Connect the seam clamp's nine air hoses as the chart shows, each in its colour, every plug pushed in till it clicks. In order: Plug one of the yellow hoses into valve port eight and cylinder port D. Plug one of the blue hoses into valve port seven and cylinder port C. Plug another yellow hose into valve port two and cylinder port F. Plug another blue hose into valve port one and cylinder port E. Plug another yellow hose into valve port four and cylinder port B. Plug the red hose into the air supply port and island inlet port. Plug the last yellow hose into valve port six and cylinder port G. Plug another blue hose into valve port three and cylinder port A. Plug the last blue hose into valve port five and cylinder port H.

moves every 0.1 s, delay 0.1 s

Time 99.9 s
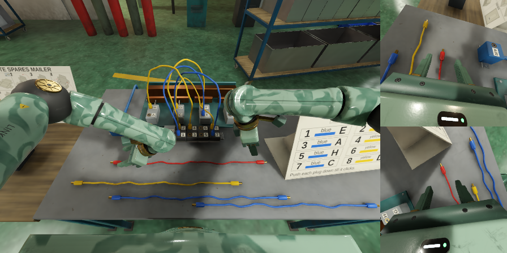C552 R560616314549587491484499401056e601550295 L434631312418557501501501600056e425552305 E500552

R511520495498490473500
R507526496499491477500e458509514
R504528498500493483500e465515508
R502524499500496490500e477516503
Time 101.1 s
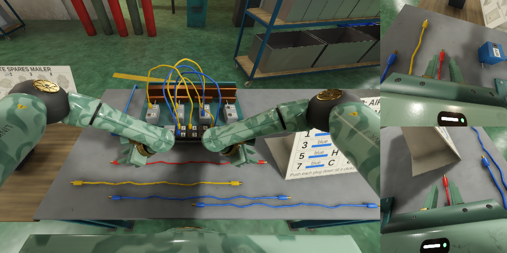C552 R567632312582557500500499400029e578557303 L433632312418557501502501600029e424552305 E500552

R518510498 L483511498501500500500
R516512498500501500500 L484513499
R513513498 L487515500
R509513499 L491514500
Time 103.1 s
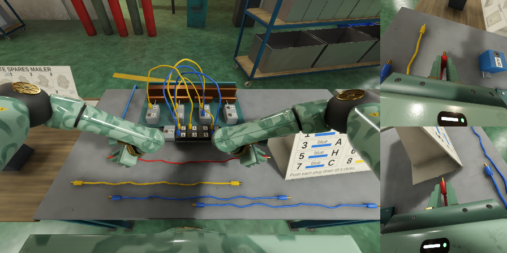C552 R573628311581559500500501400014e586556301 L426629312419559501501500600014e416552302 E500552

R472456506501509521500 L517458507500496479500
R469469508501510525500 L518470508500495475500
R468480509503510527500 L518478509501495473500
R467485510504510528500e522508488 L518483511502495472500
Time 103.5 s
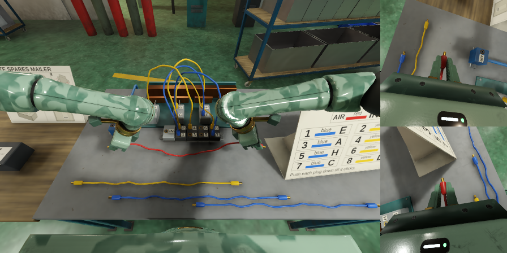C552 R562611315558581493487500401014e594542300 L433613315442581497495500600014e404538298 E500552

R467488510505510528500e520513488 L518485511503495473500
R468489511506510527500e518515488 L518487510503496473500
R467489511508510527500 L518488510503496472500
R467488512509511527500 L518488511504495472500
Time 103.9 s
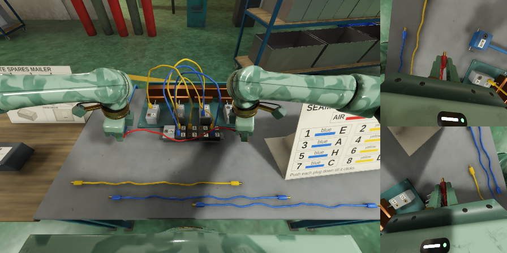C552 R548607319521598494472500404014e602546295 L441607319479598497489500599014e390540289 E500552

R468487512509510527500 L518487511505495473500
R468486513510510527500 L519487511505496473500
R468486513512510526500 L519487512505496472500
R468485514513510525500 L518486512506495472500
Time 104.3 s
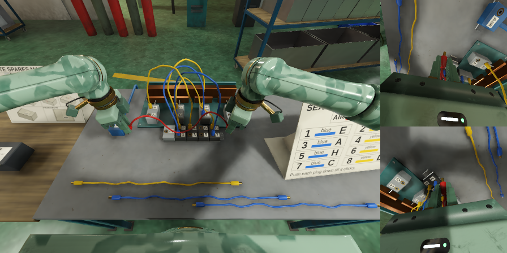C552 R534601324483598508457500410014e608553290 L449602324518598503482500598014e382544280 E500552

R471485513513510523500 L516486511506495475500
R476487511511508520500 L514487509505496479500
R483490508509506515500 L510490507504497484500
R488493505506504510500 L506494505503498489500
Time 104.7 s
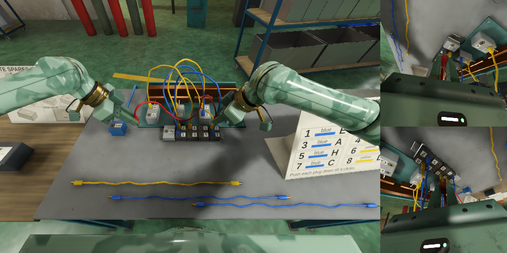C552 R523596330457586528446500416014e611560285 L456596329549586512475500597014e376549273 E500552

R493496503504502506500 L503497502502499494500
hold
L501499500
hold
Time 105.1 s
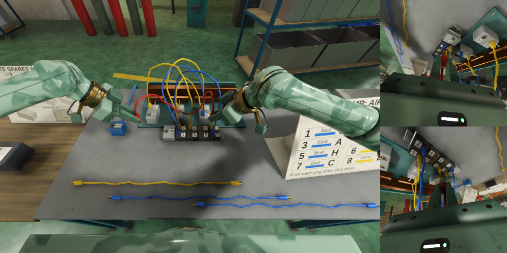C552 R520595331452581533444500417014e611563283 L457595330555582515474500597014e375550270 E500552

hold
hold
R492503497500504500500 L491502504
R482508495500507500500 L481504511
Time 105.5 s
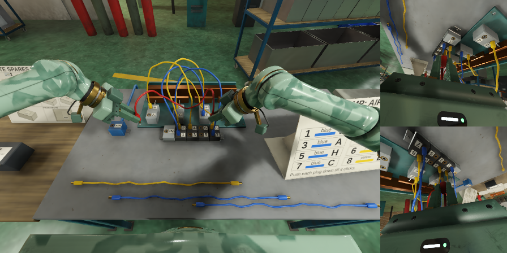C552 R520595331452581533443500418014e611563283 L457595330555582515474500597014e375550271 E500552

R469514492499512499500 L466508519
R459518490499516499500 L455511526
R454520488500518500500e450523519 L450512529
R454522489500518500500e446525514 L449512529
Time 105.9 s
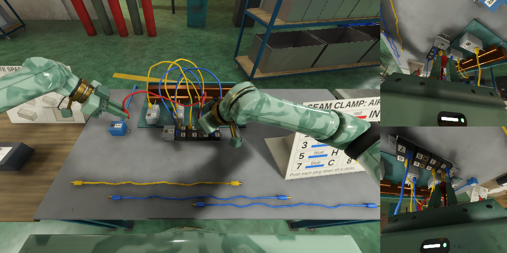C552 R506601327460582541428500430014e600568290 L441599339556582515474500597014e374551269 E500552

R456523496500516500500 L450512529500500500500
R457523506500514500500 L450512529
R462523520500509500500 L450515528
R468522530500505500500 L454518525
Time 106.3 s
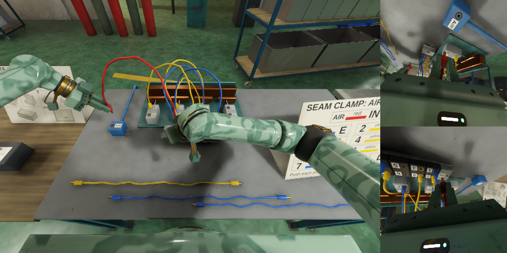C552 R487612328471582549414500448014e577577295 L419604352557581514475501597014e377553272 E500552

R476520533 L474525510501500501500
R482517531 L494532495
R487514526 L505530487
R491512519 L508523487
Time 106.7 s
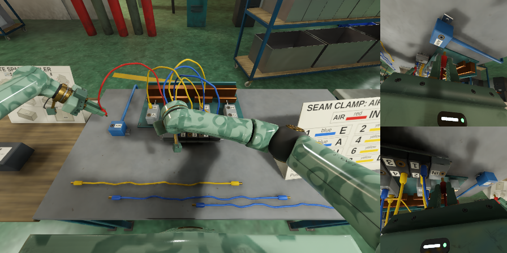C552 R477620341473583549413500451014e562578295 L410616355556581515475500597014e381558275 E500552

R496510511 L506516493
R499508504 L503510497
L501505499
R501501499
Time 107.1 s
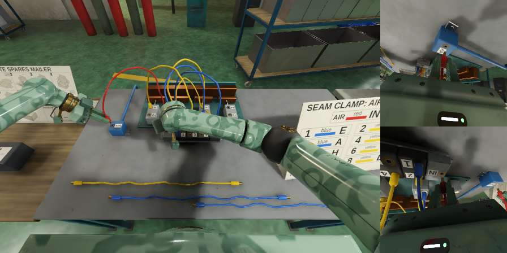C552 R474624345472582550413500451014e558579295 L412623352556582515475500597014e380561273 E500552

hold
hold
hold
hold
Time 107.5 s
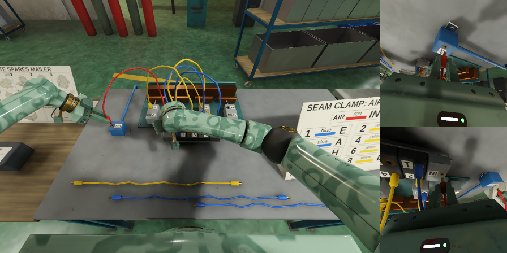C552 R475625345472582550413500451014e559579295 L412623352556582515475500597014e380561273 E500552

L501498500
hold
hold
hold
R500500500 L500501499
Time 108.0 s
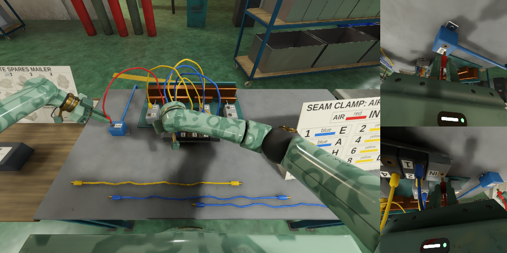C552 R475625345472582550413500451014e559579295 L413622352556582515475500597014e380561273 E500552

R499502500 L499503499
R499503500 L499504499
R500504500 L500505499
R500504500 L500505499
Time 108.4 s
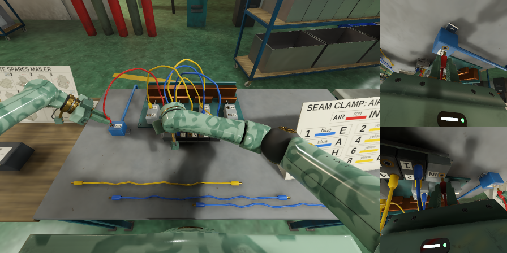C552 R474626346472582549413500451014e558579295 L412624352556582515475500597014e380562273 E500552

R500504500 L500505500
R500505500 L500505500
R500505499 L500505499
R501505499 L500505499
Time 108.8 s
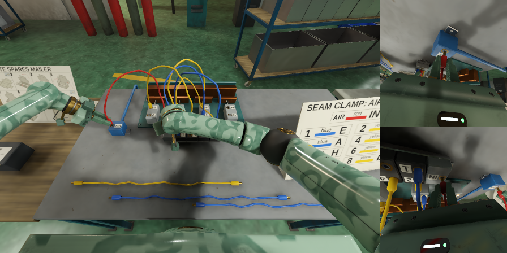C552 R474628346472582549413500450014e558580294 L412626352556582515475500597014e381563274 E500552

R501505500 L500505500
R501507499 L500506499
R501507499 L500507499
R501509499 L500508499
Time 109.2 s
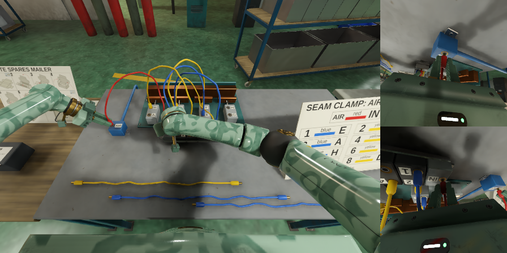C552 R474629346471581550413500450014e558581294 L412628352556581515475499597014e381564274 E500552

R501509499 L500508499
R501510499 L500510499499500501500
R501512499 L499512499
R501514499e499501500 L499513499
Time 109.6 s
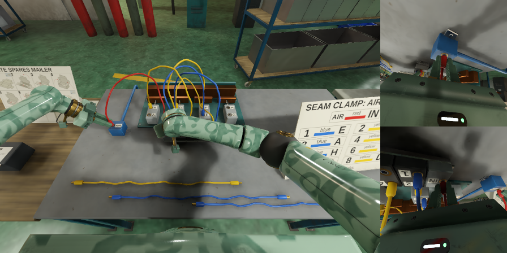C552 R474631346471581551413500450014e557582294 L412629353557581516474499597014e382565275 E500552

R501516499 L499515499e502502503
R499501501500500500500 L499501501500500500500
R500501500498500499500 L500501500499500501500
R500501500498500499500
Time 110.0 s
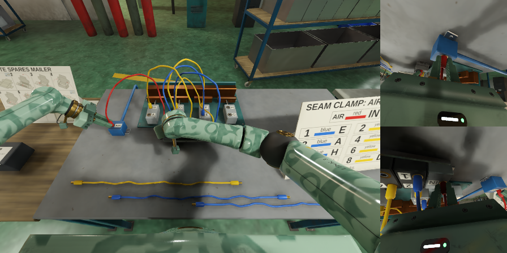C552 R474631346471581552413500450014e558582294 L412630352557581515475500597014e382564274 E500552

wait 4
L500500500
hold
hold
hold
R500501500499500500513 L500500500500500500513
